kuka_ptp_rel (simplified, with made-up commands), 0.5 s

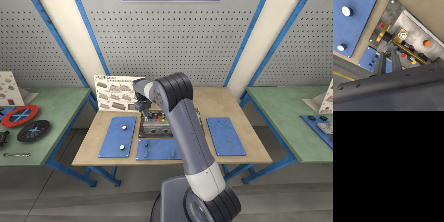R joints -31 51 62 1 67 159, 538 294 176, -1 1 -100, 79 -62 -2, 16. Torso joints 588. Base. Head 0 48. Camera 20 156 778, 67 0 -74, 0 -100 0

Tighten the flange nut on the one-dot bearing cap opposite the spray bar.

PTP_REL {A1 -0.05, A2 -0.05, A3 -0.16, A4 -0.09, A5 0.35, A6 -30.85}
GRIP(18.2)
